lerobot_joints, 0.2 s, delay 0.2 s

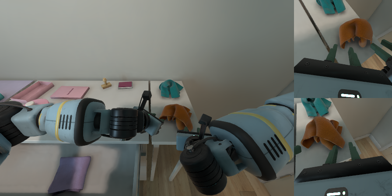R joints 129 29 -118 141 37 -110 121, 451 -181 862, 76 -31 -57, -24 -95 20, 36. L joints 110 25 -89 121 -142 64 -118, 502 -45 872, 56 -50 -66, -67 -74 0, 36. Torso joints 337. Base. Head 0 42. Camera 220 0 1245, 74 0 -67, 0 -100 0
{"right_j1.pos": 129.3, "right_j2.pos": 29.1, "right_j3.pos": -118.0, "right_j4.pos": 141.1, "right_j5.pos": 36.7, "right_j6.pos": -110.3, "right_j7.pos": 121.1, "right_grip.pos": 32, "left_j1.pos": 110.2, "left_j2.pos": 25.5, "left_j3.pos": -89.0, "left_j4.pos": 120.5, "left_j5.pos": -142.4, "left_j6.pos": 64.4, "left_j7.pos": -118.0, "left_grip.pos": 33, "t1.pos": 337.5, "forward.pos": 0.0, "left.pos": 0.0, "turn_left.pos": 0.0, "pan.pos": -0.1, "tilt.pos": 42.0}

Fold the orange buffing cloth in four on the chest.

{"right_j1.pos": 130.1, "right_j2.pos": 28.1, "right_j3.pos": -118.4, "right_j4.pos": 140.4, "right_j5.pos": 38.2, "right_j6.pos": -110.0, "right_j7.pos": 117.4, "right_grip.pos": 29, "left_j1.pos": 109.6, "left_j2.pos": 24.9, "left_j3.pos": -89.4, "left_j4.pos": 119.4, "left_j5.pos": -143.0, "left_j6.pos": 63.9, "left_j7.pos": -118.1, "left_grip.pos": 30, "t1.pos": 337.5, "forward.pos": 0.0, "left.pos": 0.1, "turn_left.pos": 0.0, "pan.pos": -0.1, "tilt.pos": 42.1}
